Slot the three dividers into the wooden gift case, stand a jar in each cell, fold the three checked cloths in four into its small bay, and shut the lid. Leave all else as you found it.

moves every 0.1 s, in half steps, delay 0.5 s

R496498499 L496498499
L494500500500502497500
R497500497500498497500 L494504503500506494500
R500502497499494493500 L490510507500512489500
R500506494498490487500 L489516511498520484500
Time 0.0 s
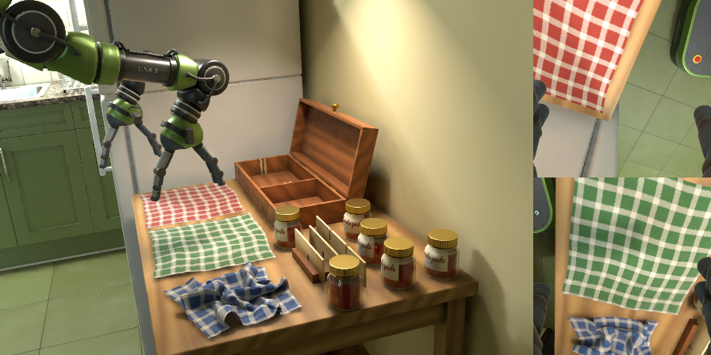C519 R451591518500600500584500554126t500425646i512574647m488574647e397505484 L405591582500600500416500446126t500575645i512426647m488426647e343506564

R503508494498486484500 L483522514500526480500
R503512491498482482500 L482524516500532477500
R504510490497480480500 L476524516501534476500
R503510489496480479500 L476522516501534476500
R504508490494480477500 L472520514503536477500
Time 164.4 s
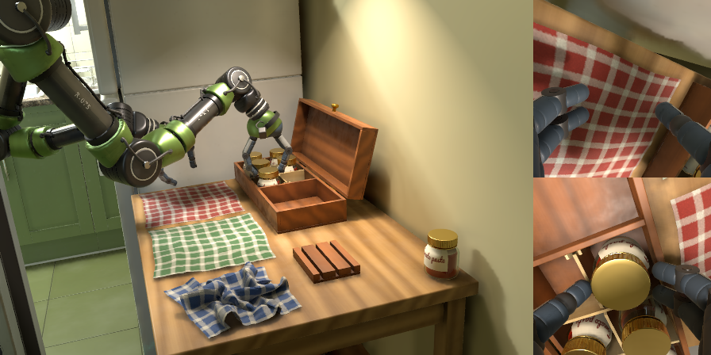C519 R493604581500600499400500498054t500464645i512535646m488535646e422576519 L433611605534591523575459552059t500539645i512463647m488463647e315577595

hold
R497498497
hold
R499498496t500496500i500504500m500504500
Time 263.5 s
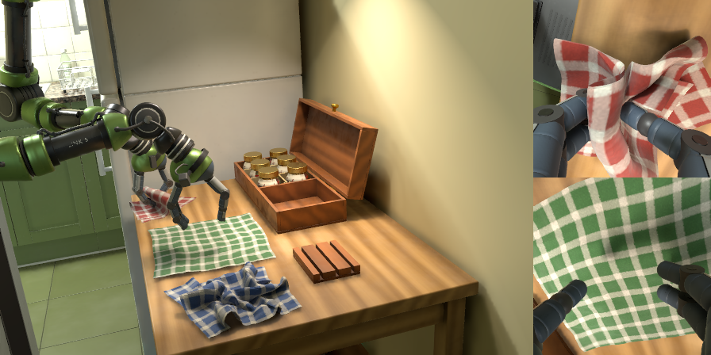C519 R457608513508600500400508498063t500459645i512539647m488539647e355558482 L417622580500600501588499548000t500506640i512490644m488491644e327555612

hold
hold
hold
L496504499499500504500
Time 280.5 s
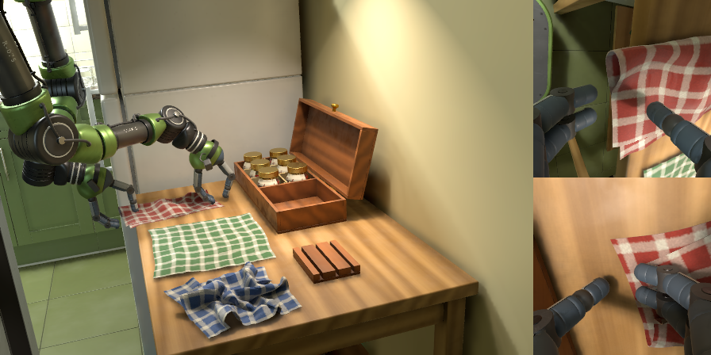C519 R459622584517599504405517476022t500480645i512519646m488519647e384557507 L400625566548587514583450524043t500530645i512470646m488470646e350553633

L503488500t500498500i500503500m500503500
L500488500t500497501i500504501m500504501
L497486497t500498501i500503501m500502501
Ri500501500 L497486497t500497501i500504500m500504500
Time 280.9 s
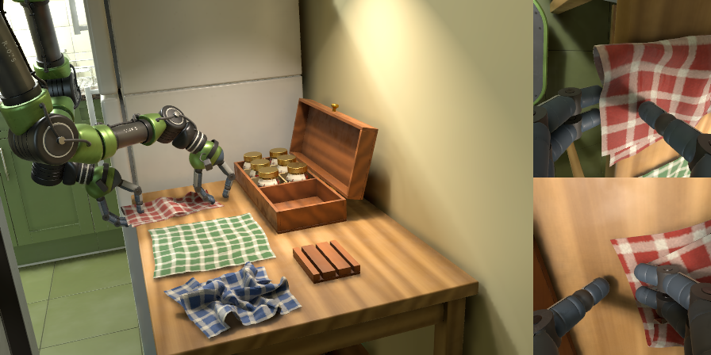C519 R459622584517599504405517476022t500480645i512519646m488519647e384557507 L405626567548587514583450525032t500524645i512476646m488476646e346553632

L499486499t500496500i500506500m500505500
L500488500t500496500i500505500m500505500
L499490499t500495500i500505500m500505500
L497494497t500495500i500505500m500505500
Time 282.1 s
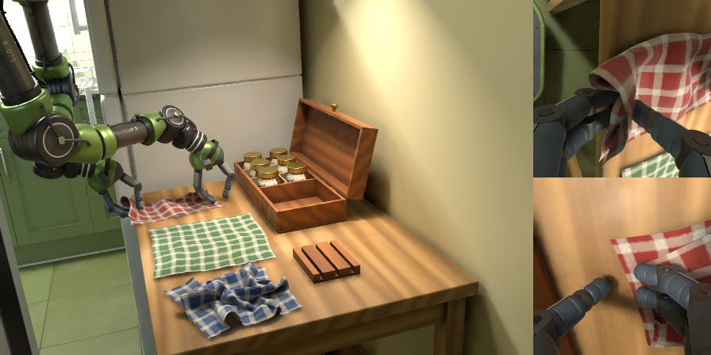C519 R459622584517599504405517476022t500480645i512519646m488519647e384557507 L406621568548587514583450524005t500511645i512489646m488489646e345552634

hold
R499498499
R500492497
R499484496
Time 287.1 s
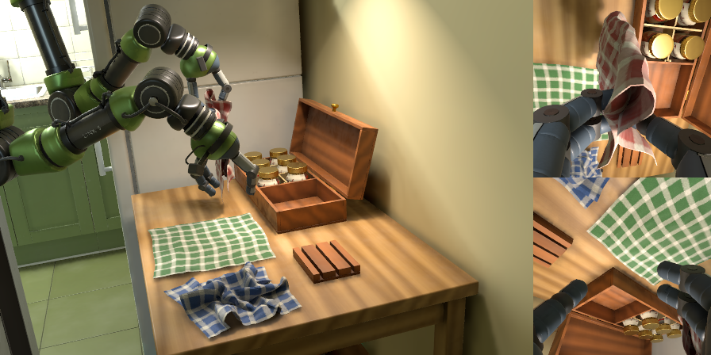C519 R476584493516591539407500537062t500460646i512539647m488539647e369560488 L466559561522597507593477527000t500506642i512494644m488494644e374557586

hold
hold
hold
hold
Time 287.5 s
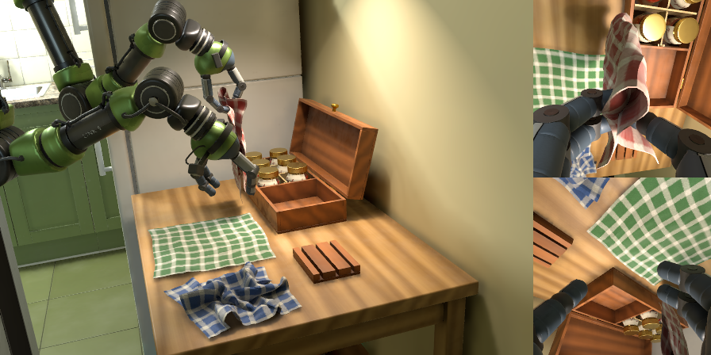C519 R476584493516591539407500537062t500460646i512539647m488539647e369560488 L475558555521598507594478528000t500506642i512494644m488494644e383554581

hold
L497498503
L496498504
hold
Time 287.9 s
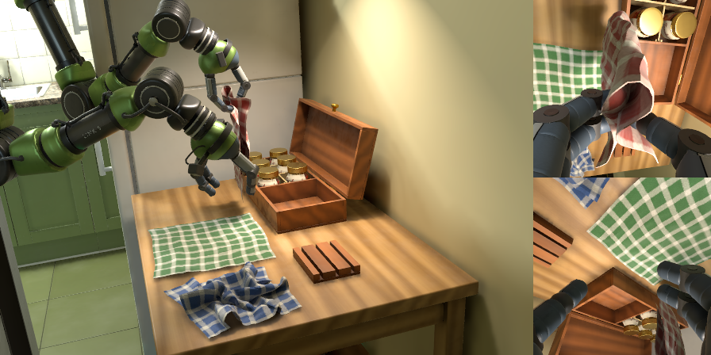C519 R476584493516591539407500537062t500460646i512539647m488539647e369560488 L477557553521598506594478528000t500506642i512494644m488494644e385553580

hold
hold
hold
hold
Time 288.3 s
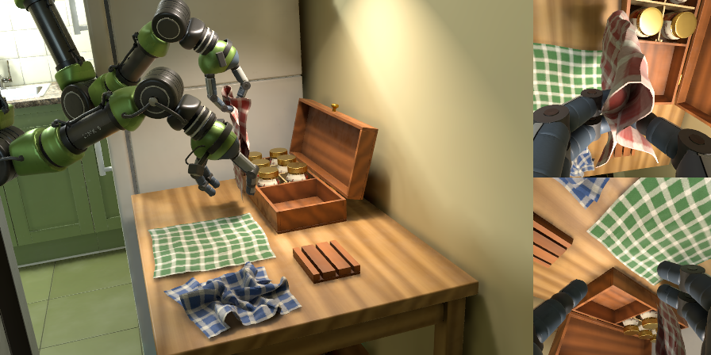C519 R476584493515591539407500537062t500460646i512539647m488539647e369560488 L477557553521598506594478528000t500506642i512494644m488494644e384553580

hold
L497498500499500501500
hold
hold
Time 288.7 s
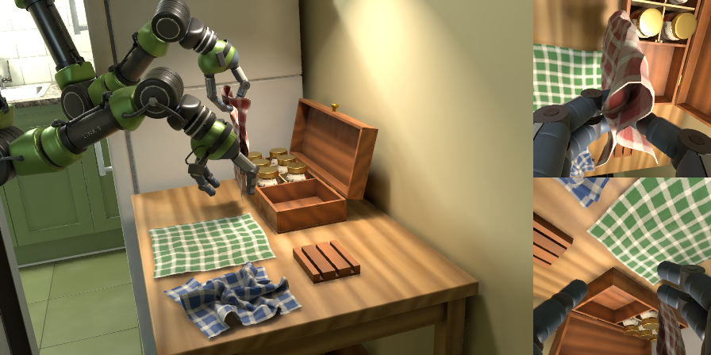C519 R476584493516591539407500537062t500460646i512539647m488539647e369560488 L476557554521598506594478528000t500506642i512494644m488494644e384553580

hold
hold
hold
hold
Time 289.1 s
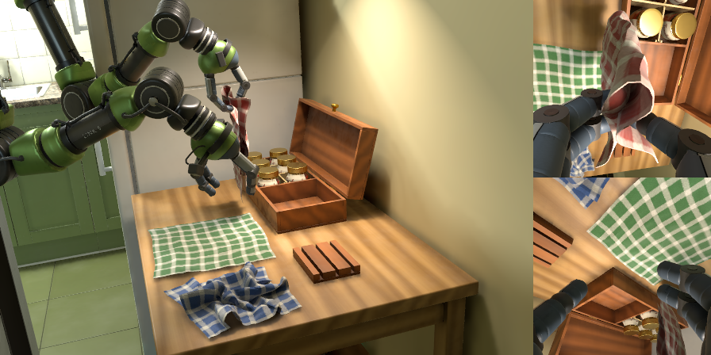C519 R476584493516591539407500537062t500460646i512539647m488539647e369560488 L476557554521598506594478528000t500506642i512494644m488494644e384553580

hold
L501498499
L508494494497500500500
L521490487493500501500
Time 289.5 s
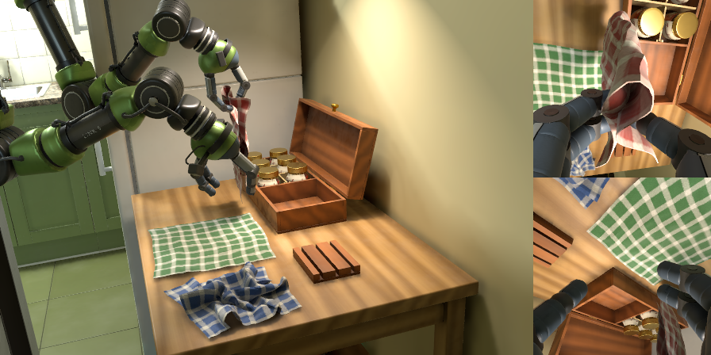C519 R476584493516591539407500537062t500460646i512539647m488539647e369560488 L476557554520598506594479528000t500506642i512494644m488494644e385553580

L531486480489500503500
L539484474484500504500
L542482471484500504500
L544484475487500504500
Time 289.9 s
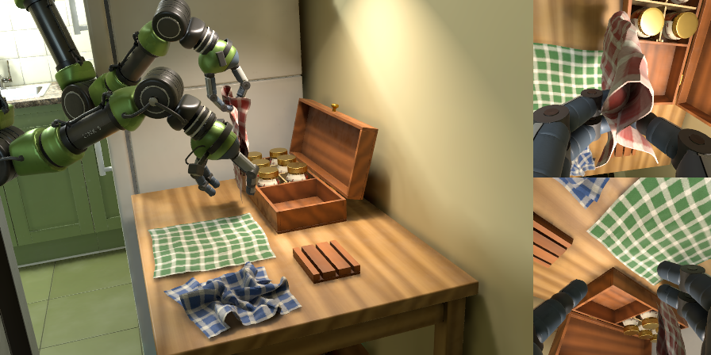C519 R476584493516591539407500537062t500460646i512539647m488539647e369560488 L477557554520598506594479528000t500506642i512494644m488494644e385553580

L542488483487500504500
L542494491490502504500
L544498498492502503500
L544500501494502503500
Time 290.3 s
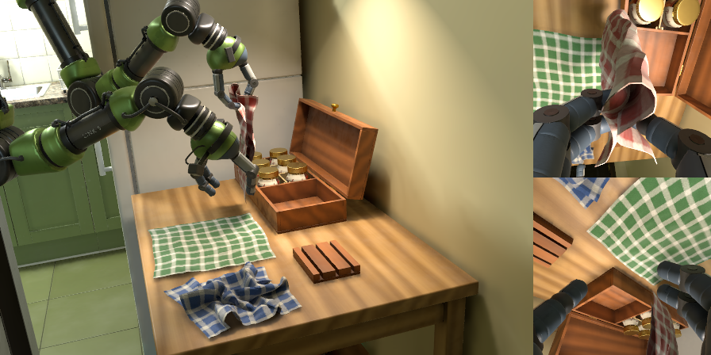C519 R476584493516591539407500537062t500460646i512539647m488539647e369560488 L482555550518598500594483529000t500506642i512494644m488494644e389551578

L541502504494500503500
L535506504494500503500
L527512504
L517520503497500503500
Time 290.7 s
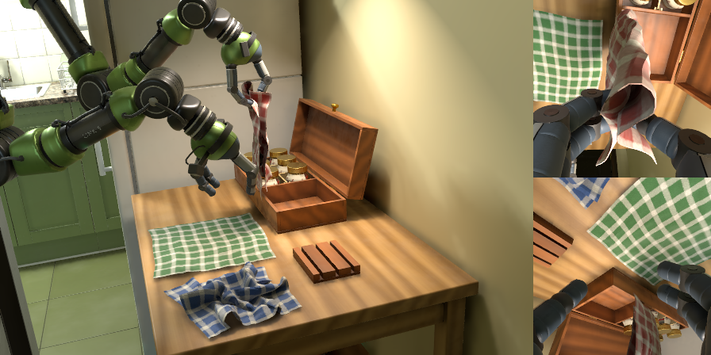C519 R476584493516591539407500537062t500460646i512539647m488539647e369560488 L489554546515599493595487529000t500506642i512494644m488494644e397547576

L507526501
L501532501
L499534501499500501500
L499534501
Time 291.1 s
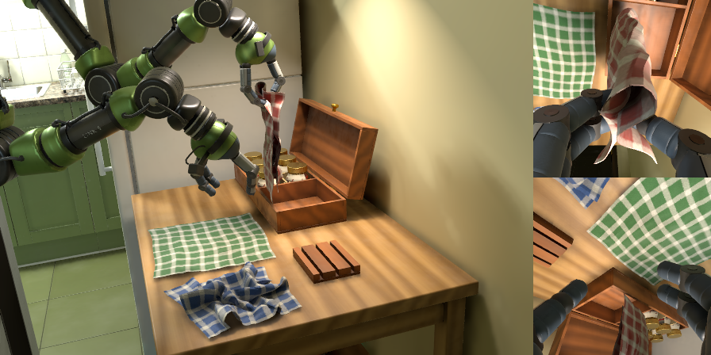C519 R476584493516591539407500537062t500460646i512539647m488539647e369560488 L496555547513599490595490529000t500506642i512494644m488494644e402544576

L497530503
L497524503
L497518503
hold
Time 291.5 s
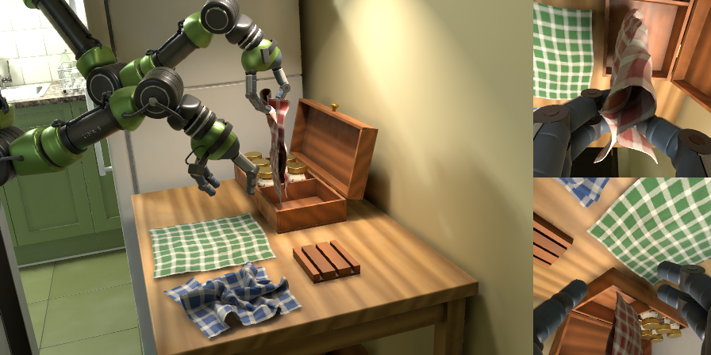C519 R476584493516591539407500537062t500460646i512539647m488539647e369560488 L498559547512599490595492529000t500506642i512494644m488494644e403543577

hold
hold
L497498500
hold
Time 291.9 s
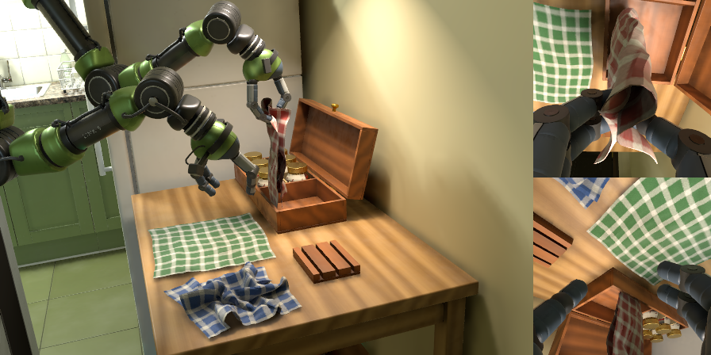C519 R476584493515591539407500537062t500460646i512539647m488539647e369560488 L498564547511599489595492530000t500506642i512494644m488494644e401544578

hold
hold
hold
L500502503
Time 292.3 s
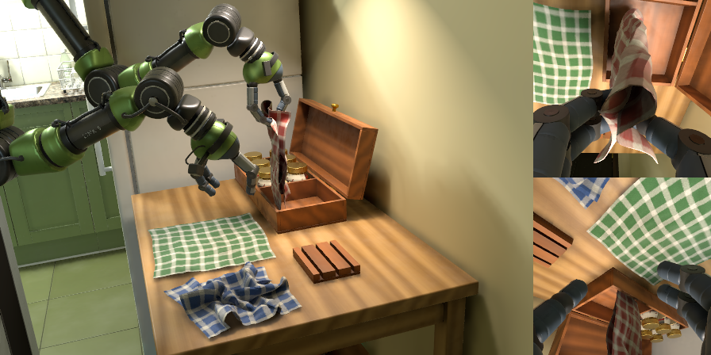C519 R476584493516591539407500537062t500460646i512539647m488539647e369560488 L498565547511599489595492530000t500506642i512494644m488494644e401545578

L504506504
L509512506
L513518507501500499500
L516522510501500496500
L517524511
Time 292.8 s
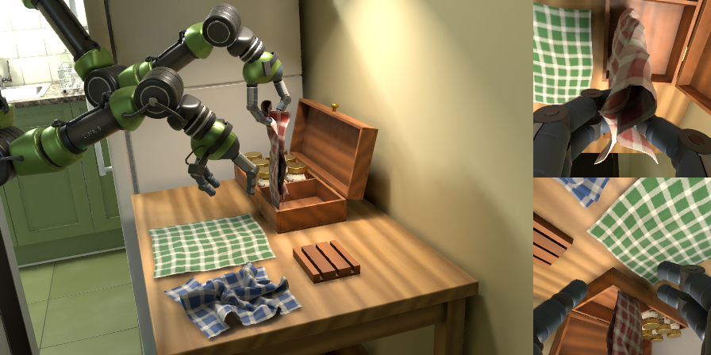C519 R476584493516591539407500537062t500460646i512539647m488539647e369560488 L498565547511599489595492530000t500506642i512494644m488494644e401545578

L520524511503500494500
L521524512503500494500
L524522512504498493500
L526522514504498493500
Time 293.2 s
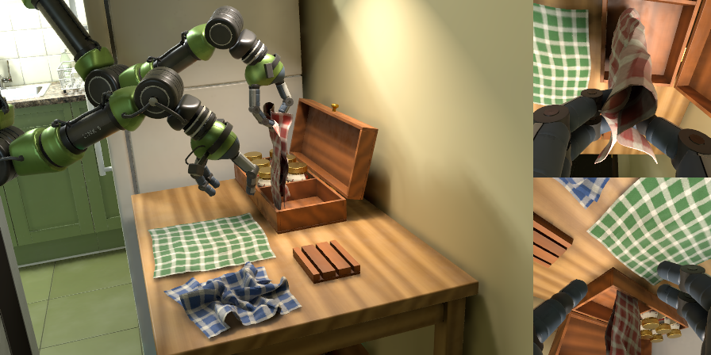C519 R476584493516591539407500537062t500460646i512539647m488539647e369560488 L500567547511599489595492529000t500506642i512494644m488494644e401545578

L526522514503498491500
L523524514504500493500
L523526514504500493500
L521528512504500493500
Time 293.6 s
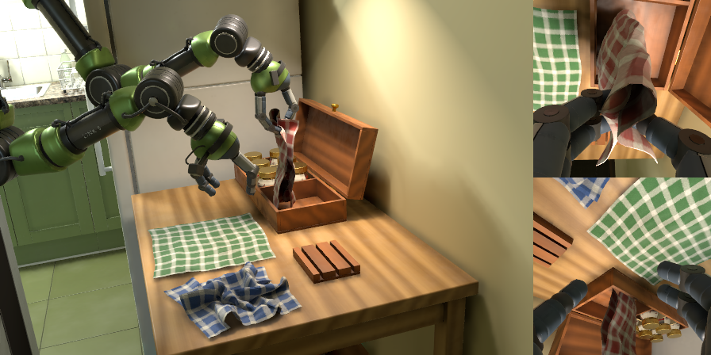C519 R476584493516591539407500537062t500460646i512539647m488539647e369560488 L503571549514599491595489529000t500506642i512494644m488494644e402545578

L521530512
L521530512503498494500
L521530512503498494500
L521530512504498493500
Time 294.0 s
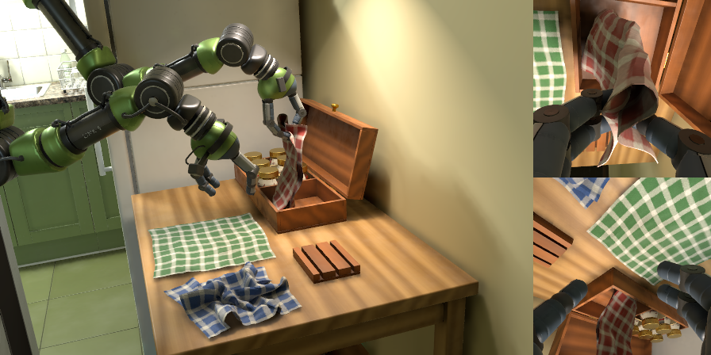C519 R476584493516591539407500537062t500460646i512539647m488539647e369560488 L508575551518598493594485530000t500506642i512494644m488494644e402544579

L521530512503500491500
L519530513
L519532513503500494500
L517532511
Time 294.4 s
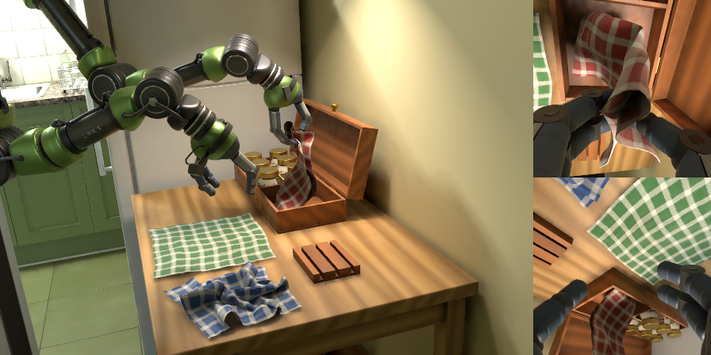C519 R476584493516591539407500537062t500460646i512539647m488539647e369560488 L512580553521598495594482530000t500506642i512494644m488494644e403544579

L519532510503500494500
L519532510503500494500
L520532511503500494500
L519530510
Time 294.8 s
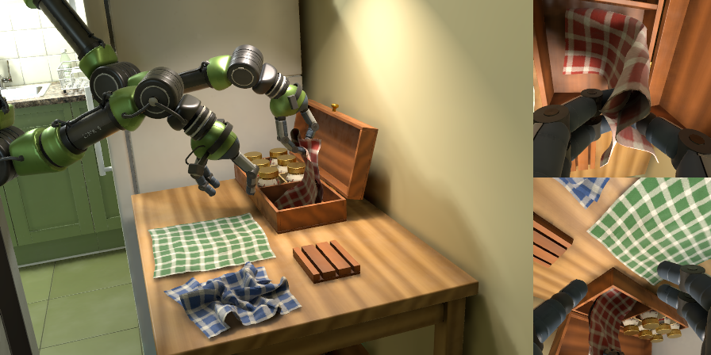C519 R476584493516591539407500537062t500460646i512539647m488539647e369560488 L516585555525597497593478530000t500506642i512494644m488494644e404543579

L516526510503498497500
L510520507
hold
L500502503500500497500
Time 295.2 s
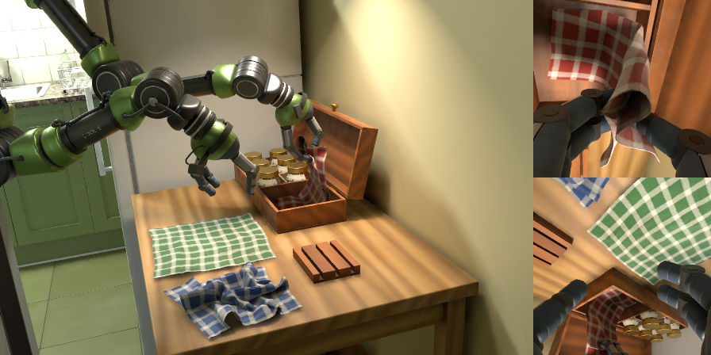C519 R476584493516591539407500537062t500460646i512539647m488539647e369560488 L519591556527596498592475529000t500506642i512494644m488494644e406542580

hold
L497498503
hold
hold
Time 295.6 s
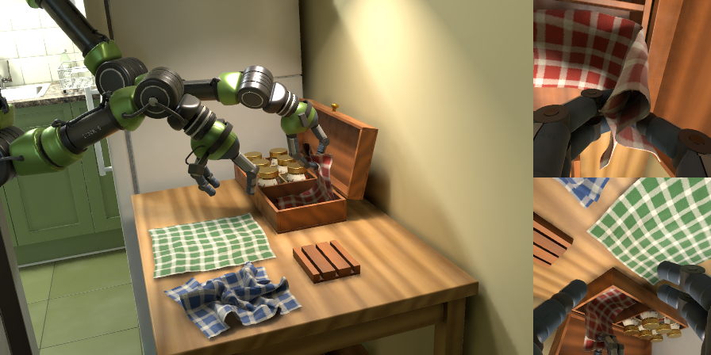C519 R476584493516591539407500537062t500460646i512539647m488539647e369560488 L522596558528596500592473530000t500506642i512494644m488494644e408540579

hold
hold
L494500500501500501500
L489502500500500503500
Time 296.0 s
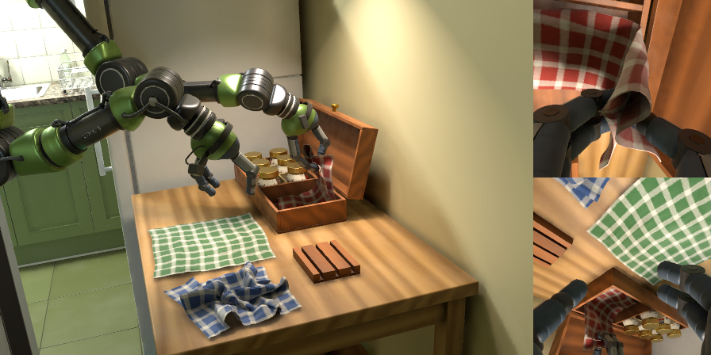C519 R476584493516591539407500537062t500460646i512539647m488539647e369560488 L523596558529596500591472530000t500506642i512494644m488494644e408541579

L479506499
L473510499499500504500
L467512499500500506500
L466514498500502506500
L467514496501502507500
L467518496501500507500
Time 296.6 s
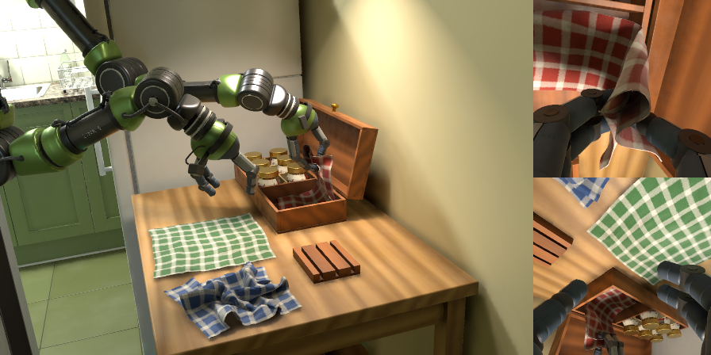C519 R476584493516591539407500537062t500460646i512539647m488539647e369560488 L522597558529596500592473530000t500506642i512494644m488494644e408541579

L469518498500500508500
L470520499500500508500
L472522498500500508500
L472524498500500508500
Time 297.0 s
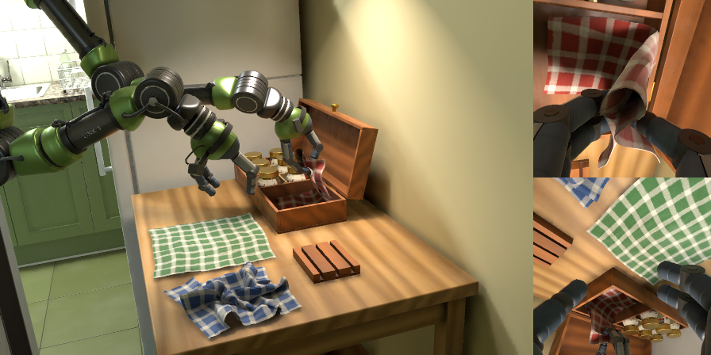C519 R476584493516591539407500537062t500460646i512539647m488539647e369560488 L517599557526597500592475529000t500506642i512494644m488494644e405543580

L472524498500500508500
L473524499500500508500
L476524499500500508500
L477524500501500507500
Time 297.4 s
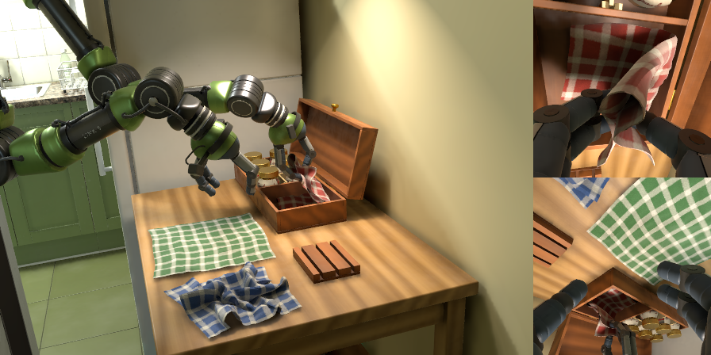C519 R476584493515591539407500537062t500460646i512539647m488539647e369560488 L512602557521598501593479529000t500506642i512494644m488494644e403544580

L483524500501500507500
L486524500501500507500
L489522500501500507500
L489522500501500507500
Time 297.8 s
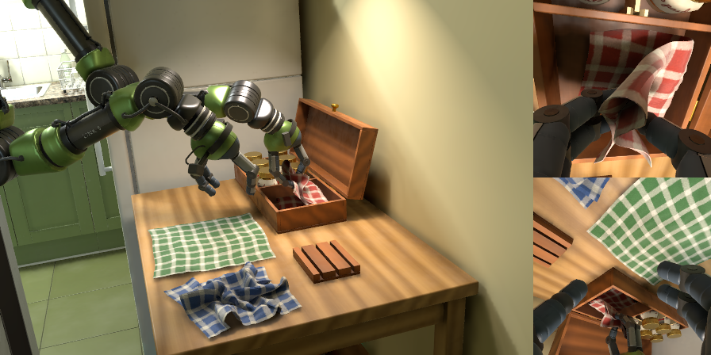C519 R476584493516591539407500537062t500460646i512539647m488539647e369560488 L508607556517599501594484529000t500506642i512494644m488494644e401545580

L489524500501500507500
L489524500501500507500
L492520500500500506500
L493512499
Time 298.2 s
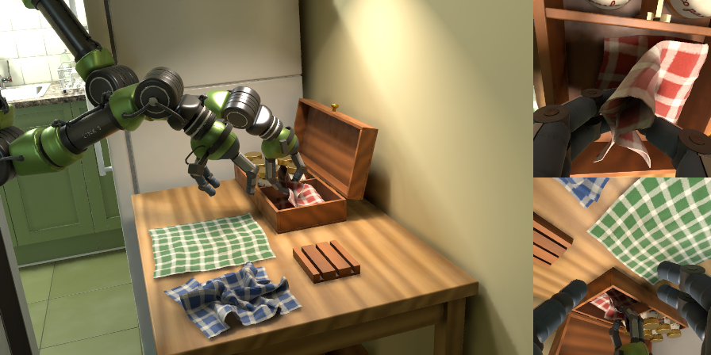C519 R476584493516591539407500537062t500460646i512539647m488539647e369560488 L505611556512599502595488529000t500506642i512494644m488494644e401545580

L494506500
hold
hold
hold
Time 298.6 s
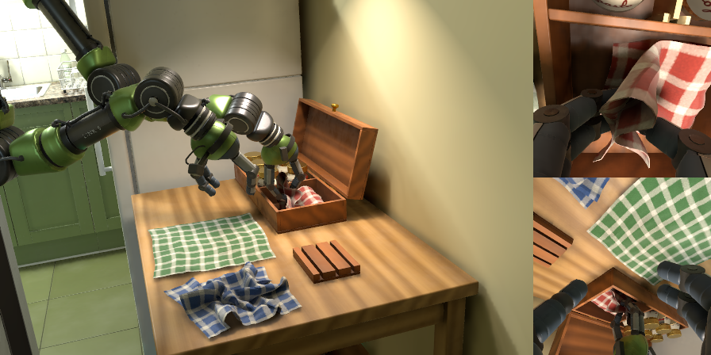C519 R476584493516591539407500537062t500460646i512539647m488539647e369560488 L504615556508600503595491529000t500506642i512494644m488494644e402544579

Lm500517492
Lt500486492i500512494m500511495
Lt500499500i500500499m500501500
Lt500509503i500492502m500492502
Lt500510504i500491503m500491503
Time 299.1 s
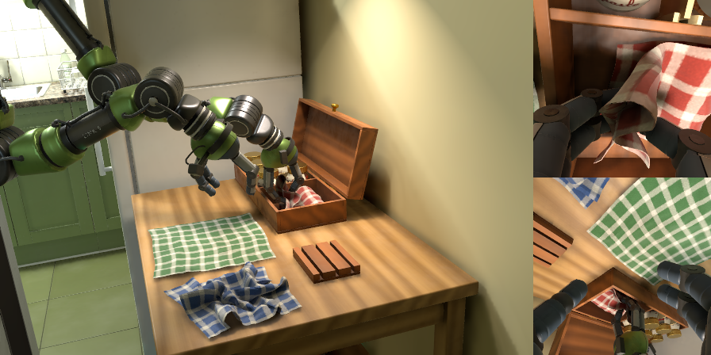C519 R476584493515591539407500537062t500460646i512539647m488539647e369560488 L503617556507600502595492529000t500506642i512494644m488494644e403544579

Lt500511503i500491502m500491502
Lt500507501i500494501m500493501
Lt500506500i500494500m500494500
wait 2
Lt500502500i500497500m500497500
Lt500502500i500496500m500496500
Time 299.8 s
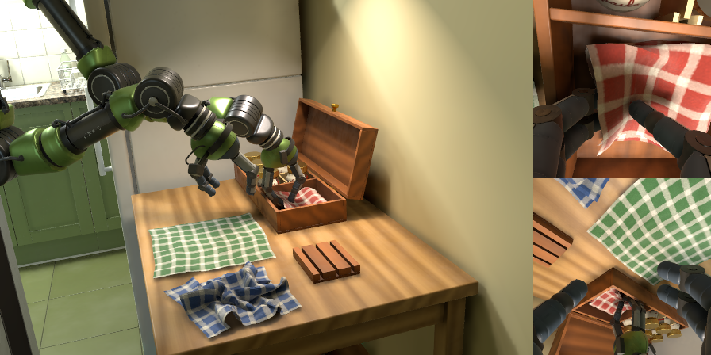C519 R476584493516591539407500537062t500460646i512539647m488539647e369560488 L503617556507600502595492529016t500517646i512484647m488484647e403544579

L497496500
L494494500i500496500
L492490500m500496501
L487484499
L486480497t500501500i500495501m500495501
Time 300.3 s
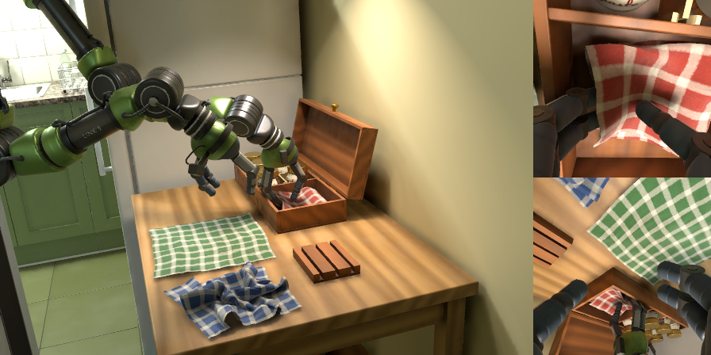C519 R476584493515591539407500537062t500460646i512539647m488539647e369560488 L503617556507600502595492529024t500522645i512481646m488481646e403544579

L480476495i500494501
L476474493501502499500t500503500i500493501m500493500
L470472493503502494500t500502500i500493501
L470470493503500491500t500504500i500492501m500492500
L466468495503500491500t500504500i500491500m500492500
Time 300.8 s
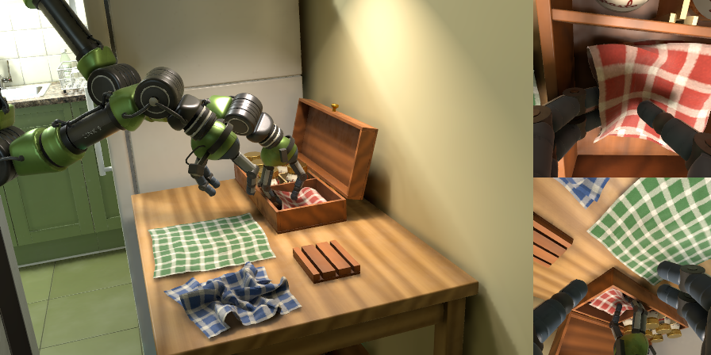C519 R476584493515591539407500537062t500460646i512539647m488539647e369560488 L503615556507600502595492529026t500522645i512480646m488479646e402544579

L463464495503498491500t500505500i500490500m500491500
L458458498503498491500t500507500i500488500m500492500
L453452499501496493500i500497500m500498500
L449448501501496496500t500509500i500496500m500495500
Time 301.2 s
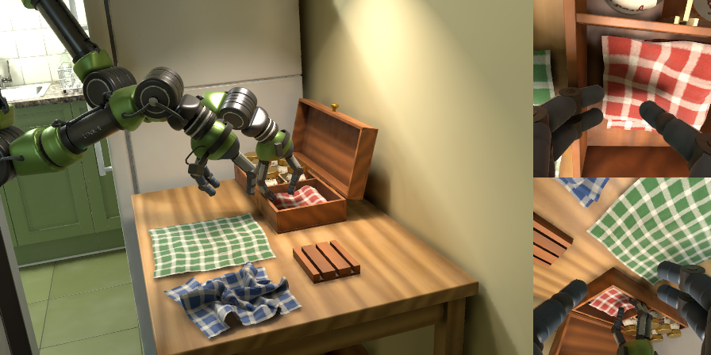C519 R476584493515591539407500537062t500460646i512539647m488539647e369560488 L500611555508600503596491528032t500525646i512475647m488475646e399547579

L448448502501496496500i500499500m500497500
L453454502
L462464502500496497500
L477476500
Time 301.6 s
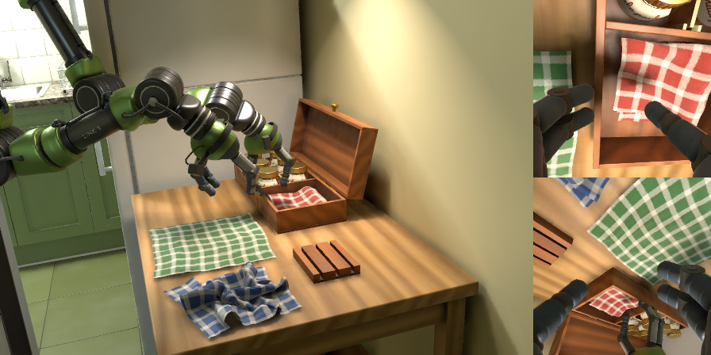C519 R476584493516591539407500537062t500460646i512539647m488539647e369560488 L495606554513599505595486528047t500530646i512466647m488467646e391550581

hold
hold
hold
hold
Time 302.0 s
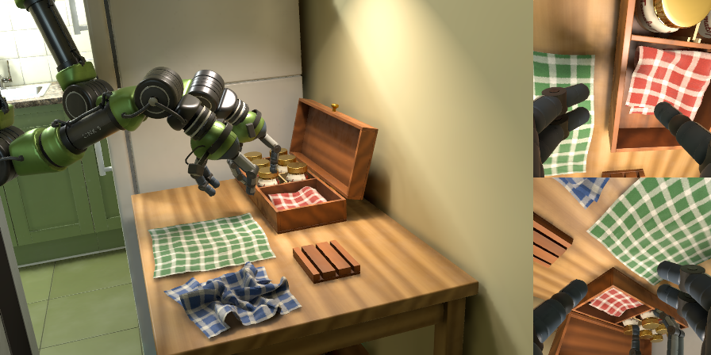C519 R476584493516591539407500537062t500460646i512539647m488539647e369560488 L487597554516599505594483530058t500538646i512463647m488463646e384554583

hold
R496498501
L497500503 B500499500
R496498504 L497500506 B500498501
R496498507 L496500507500502500500 B500496501
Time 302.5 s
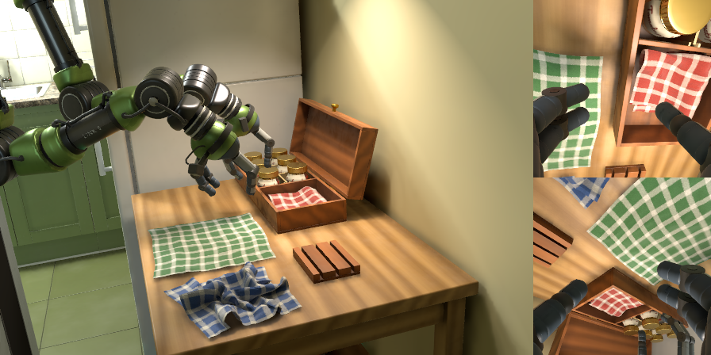C519 R476584493515591539407500537062t500460646i512539647m488539647e369560488 L484595554517598505593482532059t500539646i512463647m488463646e382554583

R494498509500502500500 L496498507 B500495502
R493500510 L494498509 B500494502
R492500511 L494498511 B501493503
R492498514 L495498514 B501491503
R490498516500502500500 L493500516500502500500 B501490503
R490498516 L495500517 B500489503
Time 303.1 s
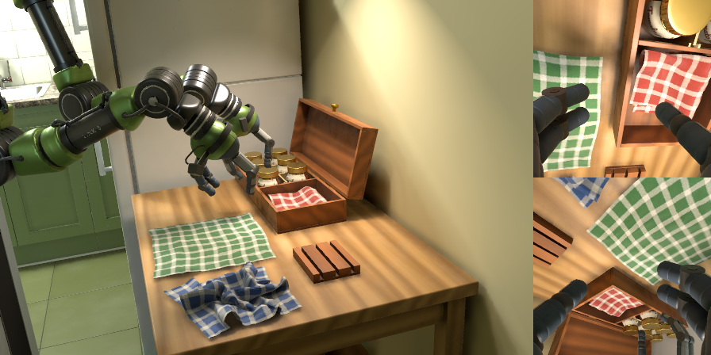C519 R476584493515591539407500537062t500460646i512539647m488539647e369560488 L484595554517598505593482532059t500539646i512463647m488463646e382555583

R487498519 L492498517 B501489504
R486498520500502500500 L492498520501502499500 B501488505
R486498523 L490498521 B501487505
R488500524500502500500 L490500524500502500500 B501485505
